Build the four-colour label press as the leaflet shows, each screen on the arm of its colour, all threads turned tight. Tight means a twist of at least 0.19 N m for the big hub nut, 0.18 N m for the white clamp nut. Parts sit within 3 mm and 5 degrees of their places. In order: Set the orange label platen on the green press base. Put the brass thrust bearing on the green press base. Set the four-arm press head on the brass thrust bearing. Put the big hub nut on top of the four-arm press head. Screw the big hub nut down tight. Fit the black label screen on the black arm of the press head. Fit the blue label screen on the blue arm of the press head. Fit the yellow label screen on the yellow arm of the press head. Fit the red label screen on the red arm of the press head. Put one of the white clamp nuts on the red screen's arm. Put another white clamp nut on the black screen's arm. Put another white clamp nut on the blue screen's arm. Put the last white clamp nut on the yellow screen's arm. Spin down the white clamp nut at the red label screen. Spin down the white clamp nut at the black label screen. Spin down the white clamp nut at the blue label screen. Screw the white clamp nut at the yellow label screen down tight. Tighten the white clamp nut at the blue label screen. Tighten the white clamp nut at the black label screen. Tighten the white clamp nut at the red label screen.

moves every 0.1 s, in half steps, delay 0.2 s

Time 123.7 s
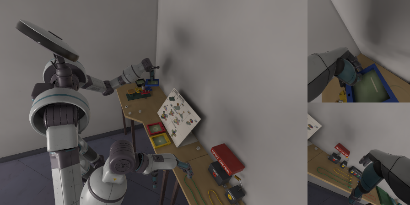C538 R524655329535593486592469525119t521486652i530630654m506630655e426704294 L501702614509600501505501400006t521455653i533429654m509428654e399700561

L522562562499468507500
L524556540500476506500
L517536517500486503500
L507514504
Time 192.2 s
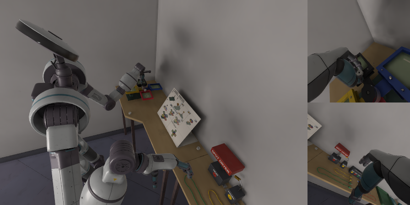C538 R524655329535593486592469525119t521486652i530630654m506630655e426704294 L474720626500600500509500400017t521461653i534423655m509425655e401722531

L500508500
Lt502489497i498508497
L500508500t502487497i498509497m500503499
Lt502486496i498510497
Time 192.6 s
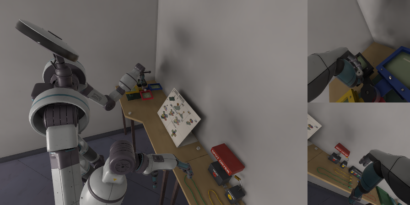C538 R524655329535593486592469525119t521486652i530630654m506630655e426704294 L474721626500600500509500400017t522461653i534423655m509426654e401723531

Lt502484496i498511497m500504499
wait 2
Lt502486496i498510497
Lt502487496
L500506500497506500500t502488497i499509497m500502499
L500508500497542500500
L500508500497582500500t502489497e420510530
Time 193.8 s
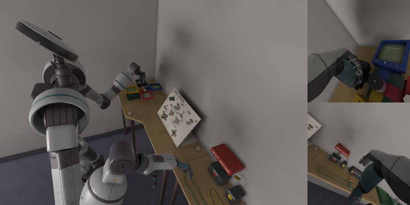C538 R523655329535593486592469525119t521486652i530630654m506630655e426704294 L473721626499600501439500421016t521460653i535422654m509425654e384723539

L500508497497568497500t503486496
Lt503487496i498510497
L501508496497506500500t503488497i498509497m500503499
Lt503489497
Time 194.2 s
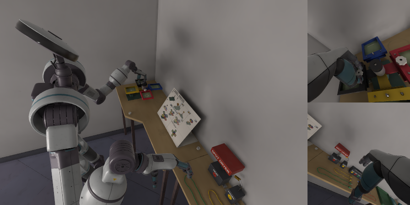C538 R523655329535593486592469525119t521486652i530630654m506630655e426704294 L473721626500600501413501450016t521460653i534423655m509425654e375718548

Lt503490497
hold
Lt504489497i499510497
Lt504486497m500504499
Lt504485496i498511497
hold
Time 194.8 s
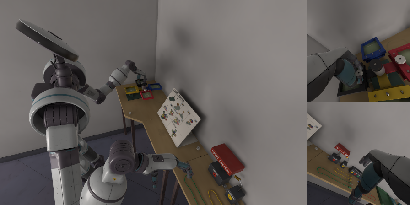C538 R523655329535593486592469525119t521486652i530630654m506630655e426704294 L473721626500600500413500450016t521461653i534423655m509426654e375718548

Lt503489497i498508498m500503499
Lt501496499i500503499m500501499
Lt500501500i501500500m500499500
Li500499500
Lt500501500m500499500
Li500499500m500499500
Lt500503500i500497500m500496500
Lt501505500i500495500m500495501
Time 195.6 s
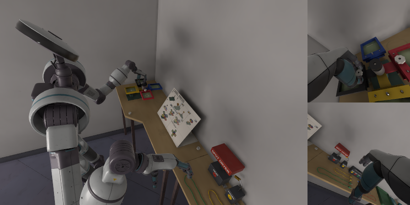C538 R523655329535593486592469525119t521486652i530630654m506630655e426704294 L474722626500600500413500450019t521462653i534422655m508424654e375718548

Li500495500m501495501
Lt501505500i500495500
L501502499m500500499
L501492499
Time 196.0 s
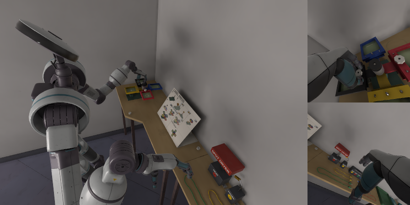C538 R523655329535593486592469525119t521486652i530630654m506630655e426704294 L474722626500600500413500450027t521466653i534418654m509419655e375718548

L500476500t500502501i500497501m500499500
L501454501t500500501m500499500
L501440501t501493499i499502499m500502499
L500456500t500498500i500501500m500499500
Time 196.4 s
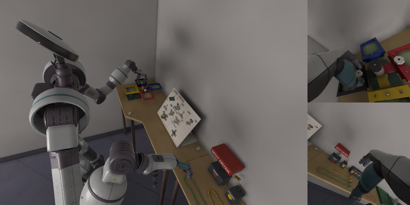C538 R524655329535593486592469525119t521486652i530630654m506630655e426704294 L474717626500600500413500451032t521468653i534414655m509418654e376717550

Lt500499500m500499500
Lt500496499i500502500m500501500
Lt501490498i499505499m500505499
L500500500t500502500i500502500m500499500
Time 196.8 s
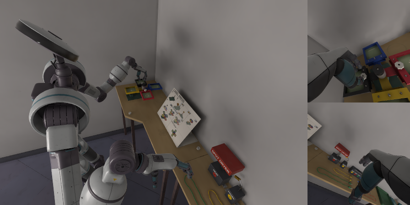C538 R524655329535593486592469525119t521486652i530630654m506630655e426704294 L474712626500600500413500451028t522465653i534416654m509418654e377715552

Lm500497501
hold
hold
L511484497504492496500t500503500i500497500m500497500
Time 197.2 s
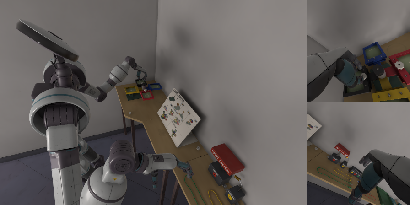C538 R524655329535593486592469525119t521486652i530630654m506630655e426704294 L474711626500600500413500451026t522465653i534418654m509418654e377715552

L521468489505482491500t500504500i500496500m500496500
L519464458509476487500e514530457
L504474429512472484500
L493484411513470482500
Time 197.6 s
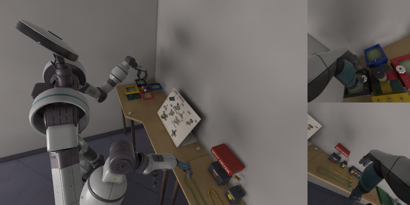C538 R523655329535593486592469525119t521486652i530630654m506630655e426704294 L476707624504600502417505444034t521469653i534415654m509415654e379717548

L485488409513468482500
L482496406512468481500
L479502403509468481500
L479504401506468484500
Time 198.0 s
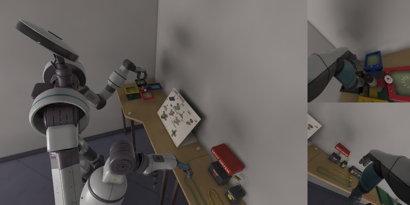C538 R523655329535593486592469525119t521486652i530630654m506630655e426704294 L476703607515598514433520429035t521470653i534414654m509414654e376729529

L477506399503466484500e476538401
L474510397501464487500e451524438
L473514395497464489500e444516458
L471516397492466491500e448508478
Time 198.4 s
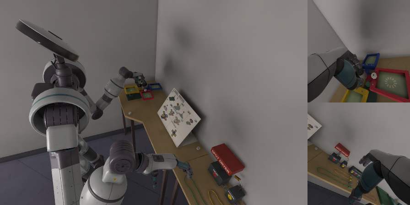C538 R524655329535593486592469525119t521486652i530630654m506630655e426704294 L472704587524595522455531416035t521470653i534414654m509414654e370738510

L473520395490466494500e458504490
L471524397487464497500e480506477
L472528400484464499500e496506475
L472532402482466500500e508510458
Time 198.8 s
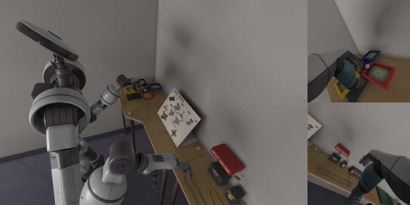C538 R523655329535593486592469525119t521486652i530630654m506630655e426704294 L466707566525594524479529407035t521470653i534414654m509414654e361739505

L469534408482466500500e513512437
L466542411480466501500e513514413
L467546414482466502500e509510406
L466556418482466502500e497506404
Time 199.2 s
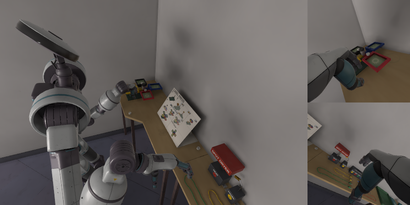C538 R524655329535593486592469525119t521486652i530630654m506630655e426704294 L459715544522596517507516402035t521470653i534414654m509414654e362741492

L466562427483466501500e485502406
L470560444486470501500e476500433
L475554462492478500500e472498459
L485534481494488500500e482500481
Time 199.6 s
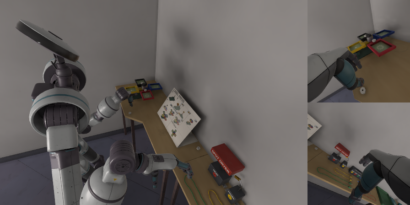C538 R524655329535593486592469525119t521486652i530630654m506630655e426704294 L454725531520597512527506404035t521470653i534414654m509414654e360742474

L494514495
L500502500499498501500
hold
hold
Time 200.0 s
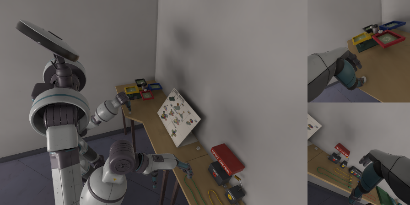C538 R523655329535593486592469525119t521486652i530630654m506630655e426704294 L451730527519598510535503406035t521470653i534414654m509414654e357742471

hold
hold
L500502500
L500502500499500501500
hold
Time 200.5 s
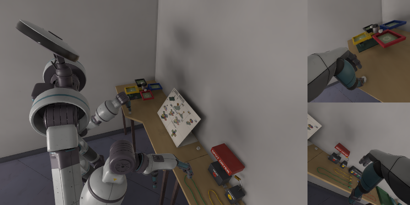C538 R524655329535593486592469525119t521486652i530630654m506630655e426704294 L451731527518598510535503407035t521470653i534414654m509414654e357742471

hold
L501514501498512509500
L506528502494524516500
L507538504493530520500
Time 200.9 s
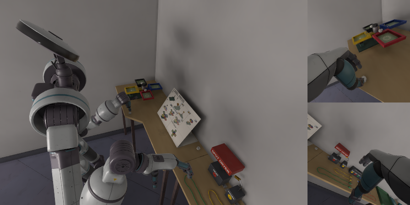C538 R524655329535593486592469525119t521486652i530630654m506630655e426704294 L451732527516598508533503406035t521470653i534414654m509414654e358742472

L507538504493528520500
L504542501493524517500e488498529
L503544500494518513500e483498519
L501538499e482498508
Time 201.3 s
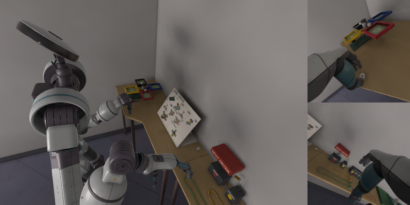C538 R524655329535593486592469525119t521486652i530630654m506630655e426704294 L452741527502600501512501401035t521470653i534414654m509414654e355742478

L500528500e486498498
L500514500
L500506500
hold
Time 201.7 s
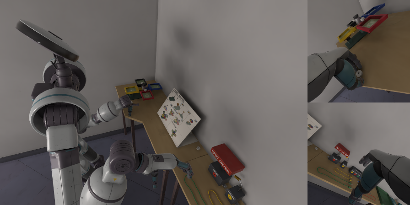C538 R524655329535593486592469525119t521486652i530630654m506630655e426704294 L452746527500600500509500400035t521470653i534414654m509414654e352742479

Lt500501501
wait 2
L500504500
L500506500
hold
Lt500502500
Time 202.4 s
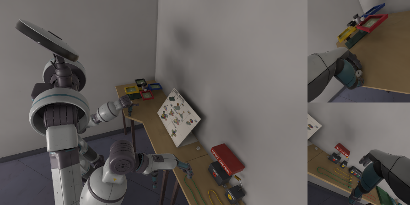C538 R523655329535593486592469525119t521486652i530630654m506630655e426704294 L452746527501600499509499400035t522469653i534414654m509414654e352742479

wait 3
L501504501t500498500i500502500m500503500
L500504503t500494500i500506500m500507500
Lt500490500i500509500m500510500
Lt500489500i500504500m500505500
Lt500495500i500504500m500504500
L500504503i500503500
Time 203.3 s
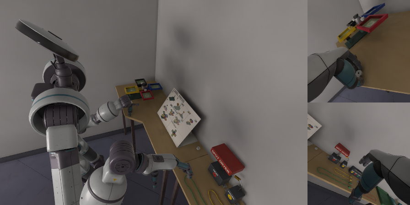C538 R524655329535593486592469525119t521486652i530630654m506630655e426704294 L452746527501600499509499400024t521466654i534421654m509422654e352742479

Lt501489497i499504499m500505498
Lt502479493i498508497m500509496
L500498500t502475492i498509497m499510496
L500490500t502479493
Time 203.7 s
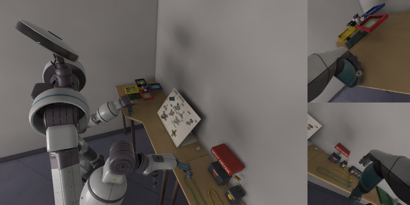C538 R524655329535593486592469525119t521486652i530630654m506630655e426704294 L452746527500600499509499400019t521463653i533424654m509424654e352742479

L501480501i499510497m499511496
L500474500t502481494
L500470500i499510497
L500470500e519502493
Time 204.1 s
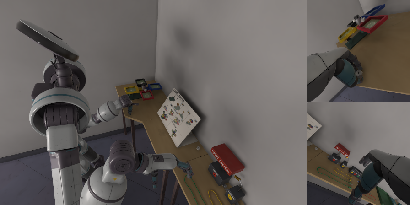C538 R524655329535593486592469525119t521486652i530630654m506630655e426704294 L452743527500600500509500400017t522461653i534424654m508424654e354742480

L500480500t502483495i498509497m500507497e516502488
Lt501484495e508500491
Lt501485496m501506497
Li498508497
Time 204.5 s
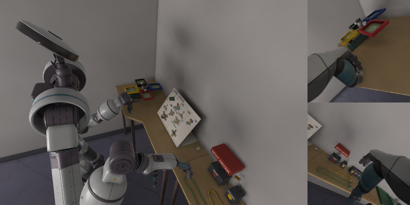C538 R524655329535593486592469525119t521486652i530630654m506630655e426704294 L452738527500600500509500400015t521460652i534424654m508426654e357742478

hold
Lt502486496i498507498
hold
hold
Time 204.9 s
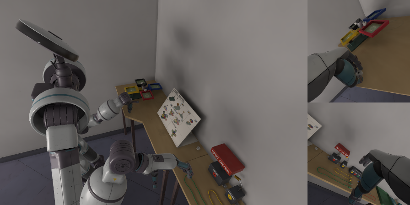C538 R524655329535593486592469525119t521486652i530630654m506630655e426704294 L452738527500600500509500400016t520461653i534424654m509426654e357742478

L510478509503502497500m499506498
L521456521507504493500
L534438541511506488500t503487497
L541438553515506484500
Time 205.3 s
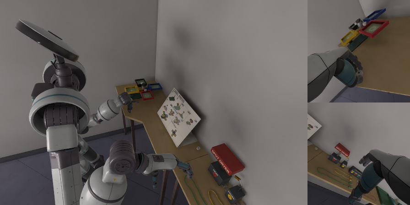C538 R523655329535593486592469525119t521486652i530630654m506630655e426704294 L453735529502600501509501400016t520460653i534423654m509426654e360742480

L546438565517508481500
L549446571517508481500
L551454578516508482500t502488497m500504498e523494555
L552460583516506482500t502489497e520492558
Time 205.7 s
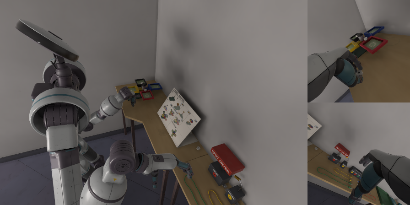C538 R524655329535593486592469525119t521486652i530630654m506630655e426704294 L462723540513598511504511401016t521461653i534423654m508426654e367742489

L552466586513506485500i499507498e523490558
L552472589509508490500t502490497m500503499e525486565
L554476593508508494500e528478583
L554480593504506498500i498507498e535474582
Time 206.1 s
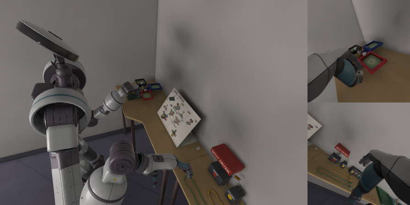C538 R524655329535593486592469525119t521486652i530630654m506630655e426704294 L473714558524595520501520402016t521461653i534423654m508426654e372739502

L554484596500506503500t502489497e548472575
L554486596496508507500i498508498m500504498e559468569
L554492599492508512500t502488497e565462568
L554492599490508515500e572454569
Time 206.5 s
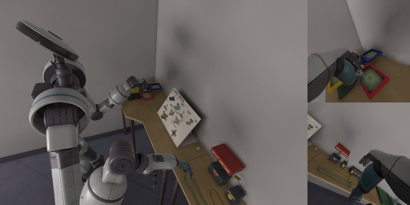C538 R523655329535593486592469525119t521486652i530630654m506630655e426704294 L484710578524595520496522402016t521460653i534423654m508426654e382734518

L553496600487508518500e574448571
L551506602484508521500e571444568
L546512602484506521500e565440566
L537522594486506519500
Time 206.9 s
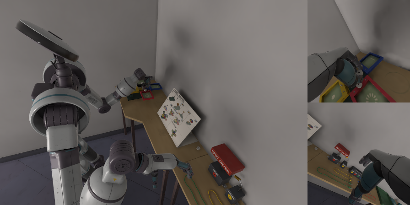C538 R524655329535593486592469525119t521486652i530630654m506630655e426704294 L494709598513599511489512401015t521460653i534423655m508426653e396723533

L514536563490506515500t501489497
L492538530493506507500
L486528506497504503500
hold
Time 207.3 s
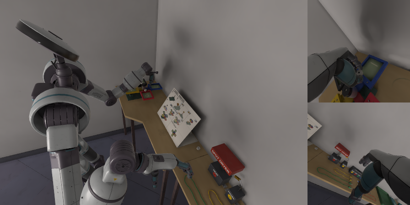C538 R524655329535593486592469525119t521486652i530630654m506630655e426704294 L499714614501600501484501401015t521460653i534423655m508426653e403716541

L499500499
hold
hold
Lt502490497m501503499
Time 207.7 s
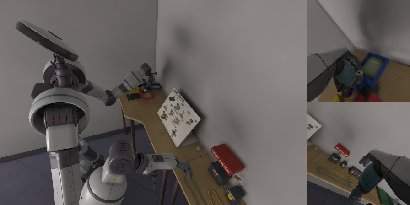C538 R523655329535593486592469525119t521486652i530630654m506630655e426704294 L497716614500600500483500402015t521460653i534423655m508426653e401717541

L500500500
hold
L500502500
L497508500499498501500
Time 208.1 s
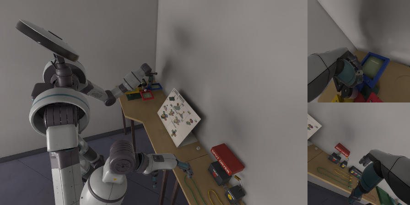C538 R524655329535593486592469525119t521486652i530630654m506630655e426704294 L497716614500600500483500402016t521461653i534423655m509426653e401717541

L496516502t502488497i498509497
L496516502
L497514500
hold
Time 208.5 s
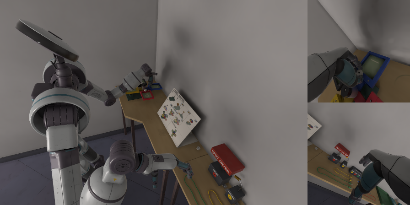C538 R524655329535593486592469525119t521486652i530630654m506630655e426704294 L497719614500600500484499401016t521461653i534423655m509426654e401717540

L500504500
L500502500
hold
hold
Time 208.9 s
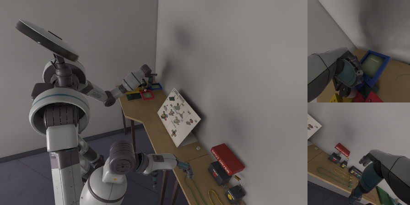C538 R524655329535593486592469525119t521486652i530630654m506630655e426704294 L496720614500600500484500401016t521461653i534423655m509426654e400717540

hold
L500504500
L500508500
L500510500
L500508500
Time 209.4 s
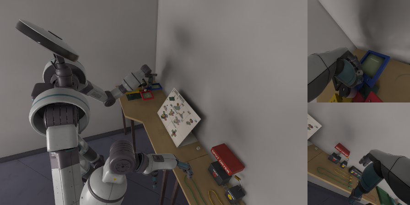C538 R524655329535593486592469525119t521486652i530630654m506630655e426704294 L496720614500600500484500401016t521461653i534423655m509426654e400718540

L500506500
hold
hold
hold
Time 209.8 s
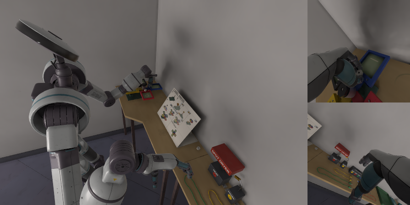C538 R524655329535593486592469525119t521486652i530630654m506630655e426704294 L496721614500600500484500401016t521461653i534423654m509427653e400718539

hold
L500506500499542501500
L499506501499584501500
L497506503499606499500
L497506503497610497500
L499506501496610499500i498510497
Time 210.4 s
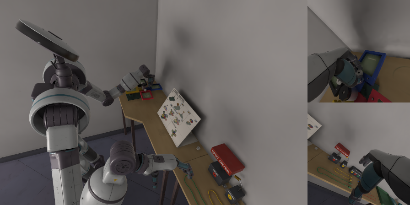C538 R524655329535593486592469525119t521486652i530630654m506630655e426704294 L497721614498600500449500414016t522461653i534423654m509427653e389717546

L499506501496602499500
L499504501497566497500
hold
L499506499497506500500
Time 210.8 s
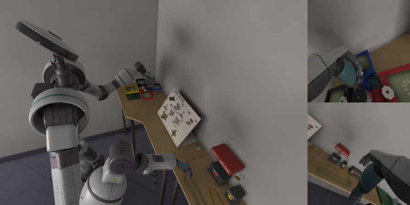C538 R524655329535593486592469525119t521486652i530630654m506630655e426704294 L497721614499600501405499470016t522461653i534423654m509427653e380710558

hold
hold
hold
hold
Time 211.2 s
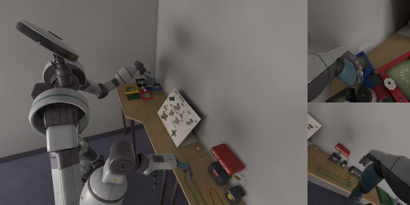C538 R524655329535593486592469525119t521486652i530630654m506630655e426704294 L497721614499600500403499475016t522460653i534423654m509426653e380709558

L499506499500500500500t500494499i499505499m500501500
Lt500501500i500501500m500501500
Li500499500m500499500
Lt500501500
Lt500501500i500499500m500498500
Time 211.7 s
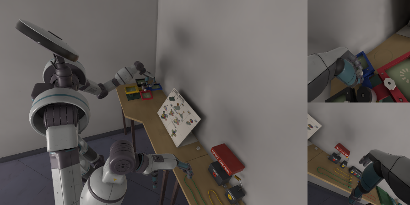C538 R524655329535593486592469525119t521486652i530630654m506630655e426704294 L496721614500600500403500475018t522462653i534421655m509426654e380709558

hold
Lt500504500i500497500m500496500
Lt500503500i499497499m500495500
hold
